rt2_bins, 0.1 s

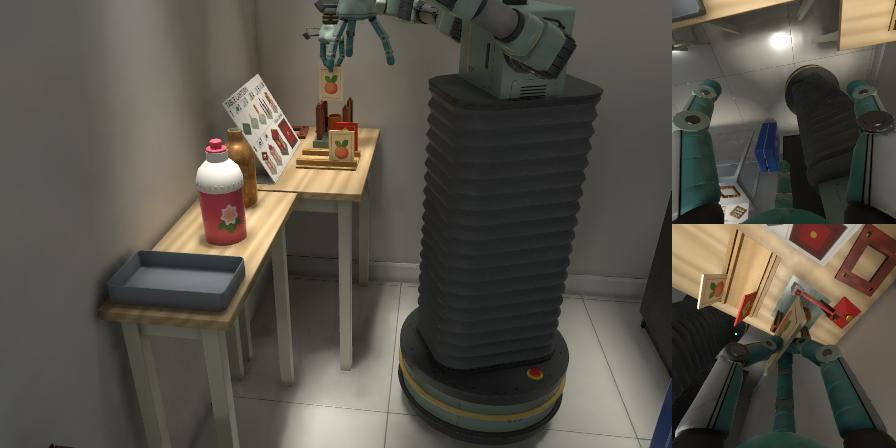R 382 -617 1039, 2 5 -100, -37 -93 -5, 1, tips 0 -9 147, 5 5 146, -6 5 145. L 448 69 1202, 0 0 -100, 0 -100 0, 142, tips 0 82 147, 71 -41 147, -71 -41 147. Base. Camera 762 1429 1465, -17 -88 -45, -98 19 -2

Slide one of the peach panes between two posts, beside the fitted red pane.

0 127 128 125 128 128 128 255 128 128 128 128 128 128 128 128 128 128 128 128 128 128 128 0 128 128 128 128 128 128 128 128 128 128 128 128
